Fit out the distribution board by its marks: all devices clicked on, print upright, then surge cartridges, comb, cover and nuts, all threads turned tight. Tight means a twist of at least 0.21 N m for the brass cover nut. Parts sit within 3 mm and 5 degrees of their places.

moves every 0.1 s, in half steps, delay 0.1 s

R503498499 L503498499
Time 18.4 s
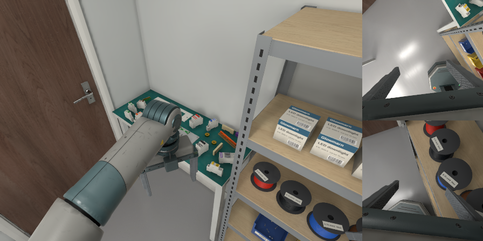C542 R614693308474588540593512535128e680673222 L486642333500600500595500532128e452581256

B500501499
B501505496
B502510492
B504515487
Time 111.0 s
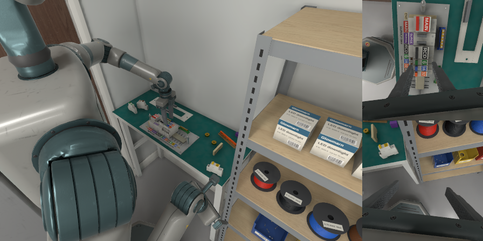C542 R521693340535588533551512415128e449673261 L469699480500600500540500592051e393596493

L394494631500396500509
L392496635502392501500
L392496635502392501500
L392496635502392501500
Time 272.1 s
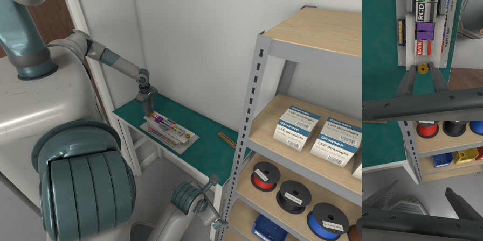C542 R521693340535588533551512415128e449673261 L441708502500600499449499414036e376587492

L499496497501626498500e506496502
L501496498501642498500
L501496498501646498500
L501496498501648498500
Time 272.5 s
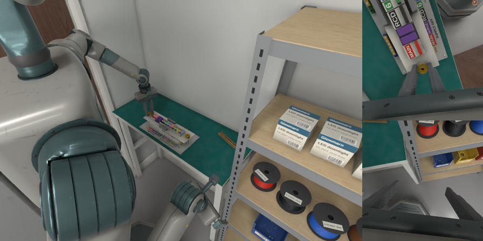C542 R521693340535588533551512415128e449673261 L441708502500600500408500461027e376586492

L501496498501650498500
L499496497501650498500
L499496497501650498500e506496502
L499496497501648498500
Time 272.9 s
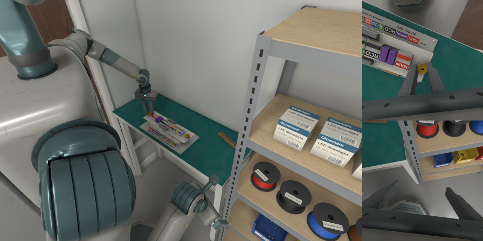C542 R521693340535588533551512415128e449673261 L441708502500600500405500530027e376587492

L499496497500648500500
L499496497500650500500
L499496497500650500500
L499496497500650500500
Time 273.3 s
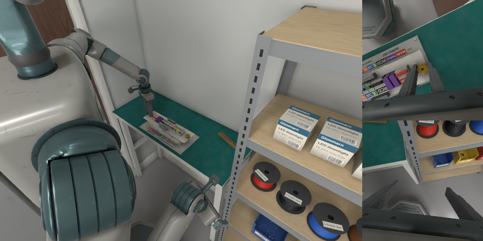C542 R521693340535588533551512415128e449672261 L441708502500600500456500590027e377586492

L499496497500648500500e507496503
L499496497500648500500
L498496499500650500500
L498496499500650500500
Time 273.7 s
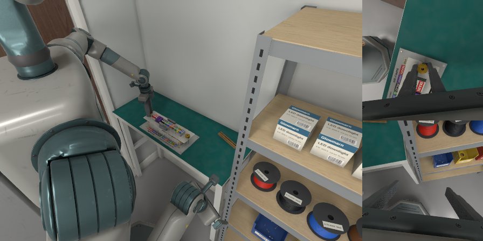C542 R521693340535588533551512415128e449672261 L441708502500600500543500590027e377585493

L498496499500650500500
L498496499500648500500
L498496499500648500500
L498496499500648500500e507496503
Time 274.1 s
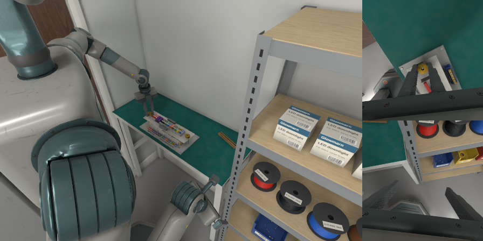C542 R521693340535588533551512415128e449673261 L441708502500600500591500540027e377585493

L500496500500650500500
L500496500500650500500
L500496500500650500500
L500496500502642501500
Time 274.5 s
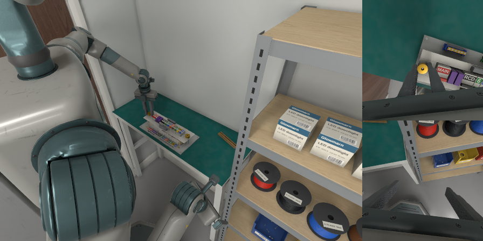C542 R521693340535588533551512415128e449673261 L441708502500600500588500453027e378584493

L500496500502604501500
L500496500502554501510
L500496500500482500509
L501496498500422500500
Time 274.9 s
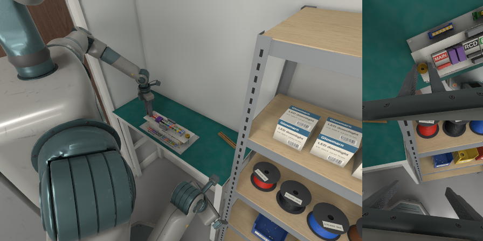C542 R521693340535588533551512415128e449673261 L441708502500600500553500415035e378584493

L500496496500382500500e502498501
L500496496500364500500
L499496497500358500500
L499498497500356500500
